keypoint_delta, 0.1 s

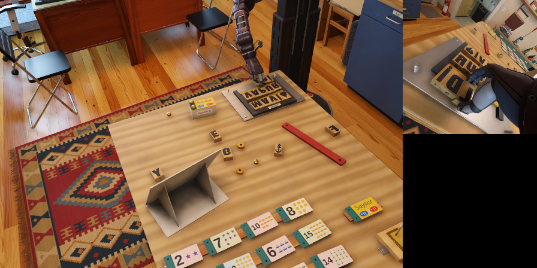R 199 973 1345, 5 100 2, 38 0 -92, 47, tips 12 7 104, 20 67 106, 6 67 106, -9 36 47, -18 35 43. Base. Camera 1005, -5 70 72, 100 7 0

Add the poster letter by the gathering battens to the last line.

R500493500498500505502500494t500496500i500504500m500504500r500499500l500500500 B500500500
